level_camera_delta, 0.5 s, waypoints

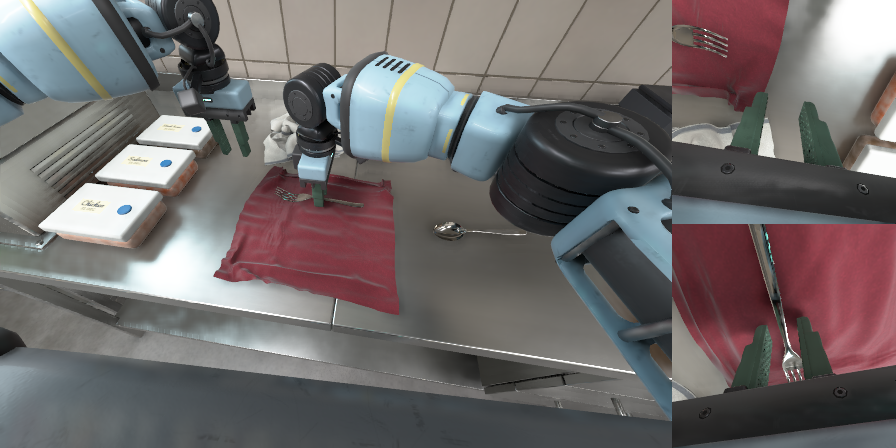R -33 379 367, -1 100 0, -15 0 -99, 25. L -200 295 416, 1 100 0, -99 1 17, 31. Base. Head 6 53. Camera 399, 0 79 61, 100 0 0

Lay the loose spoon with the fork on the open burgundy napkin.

R501483500 E499500
